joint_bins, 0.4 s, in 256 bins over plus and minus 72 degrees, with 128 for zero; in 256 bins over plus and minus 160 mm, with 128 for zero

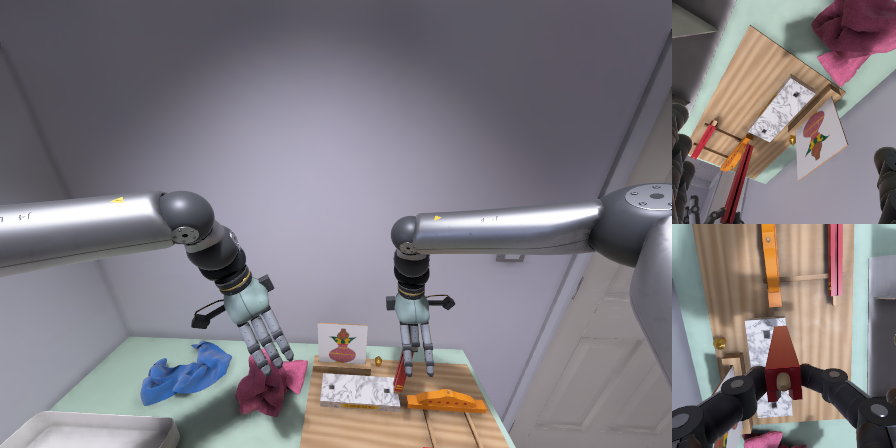R joints 124 33 -128 99 -74 23 -20, 545 -258 298, -3 -10 -99, -98 19 1, 15, tips 0 -18 144, 23 82 143, 0 15 146, -23 83 143. L joints 123 34 -107 107 -65 25 7, 532 82 385, 10 -28 -96, 95 33 0, 126, tips 0 76 145, 23 -74 147, 0 -74 147, -23 -74 147. Torso joints 775. Base. Camera 148 -13 781, 92 -12 -36, -13 -99 0

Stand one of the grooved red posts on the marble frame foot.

118 110 125 106 128 131 125 1 128 128 128 128 127 129 128 128 128 128 125 129 128 128 128 129 128 128 128 255 128 128 128 128 128 128 128 128 128 128 128 128 128 128 128 128
